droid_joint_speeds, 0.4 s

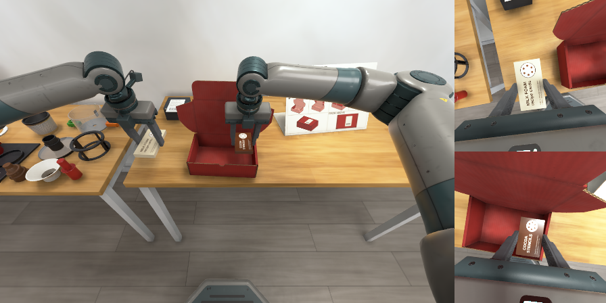R joints 93 25 -87 109 82 -92 84, 596 -58 121, 20 0 -98, 0 -100 0, 63. L joints 91 53 -82 119 84 -92 62, 576 270 137, 20 -1 -98, -6 -100 0, 68. Torso joints 622. Base. Head 0 46. Camera 136 1 548, 69 0 -72, 0 -100 0

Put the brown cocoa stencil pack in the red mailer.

[-0.01, -0.06, 0.00, -0.04, -0.02, -0.01, 0.05, 0.55, 0.00, 0.00, 0.00, 0.00, 0.00, 0.00, 0.00, 0.51, 0.000, 0.000, 0.000, 0.000, 0.00, 0.00]
